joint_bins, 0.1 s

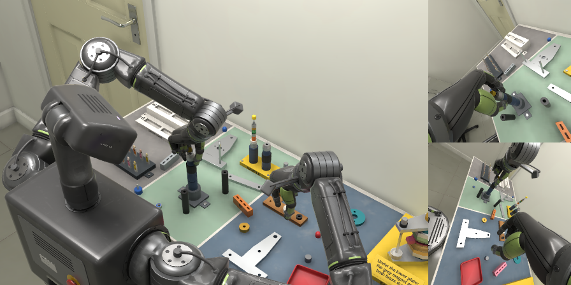R joints 84 74 -60 121 110 -75 -13, 373 -230 1006, 0 0 -100, 46 89 0, 15, tips 15 25 125, 15 68 126, 6 43 74, -10 40 66, -21 39 60. L joints 120 11 -116 100 104 -102 157, 431 96 947, -1 0 -100, -19 -98 0, 18, tips 16 -30 124, 24 -62 125, 6 -65 126, -10 -43 56, -22 -42 51. Torso joints 336. Base. Camera -405 -712 1926, 59 51 -62, 63 -77 -3

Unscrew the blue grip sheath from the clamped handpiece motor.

128 128 128 128 128 128 128 42 128 128 128 128 128 128 128 128 128 128 128 128 128 128 128 130 137 130 144 110 138 106 92 128 130 128 128 124 128 128 126 128 128 129 130 128 129 130 128 128 128 128
